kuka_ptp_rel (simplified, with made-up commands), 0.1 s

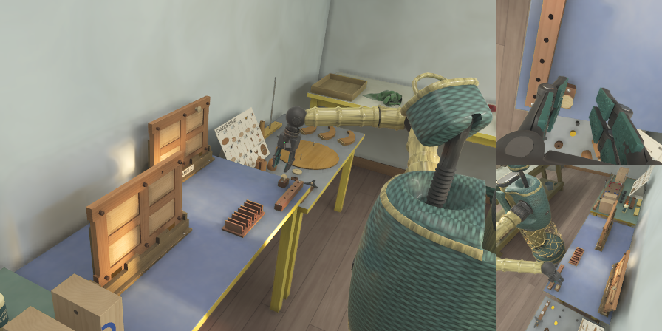R joints 144 78 32 106 96 75 -67, 659 -578 122, 14 1 -99, 99 0 14, 44. Torso joints 529. Base. Camera 88 1049 995, 36 -81 -46, -89 -45 8

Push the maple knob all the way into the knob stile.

PTP_REL {A1 -1.15, A2 -0.77, A3 -0.50, A4 -1.98, A5 1.17, A6 0.67, A7 -1.50}
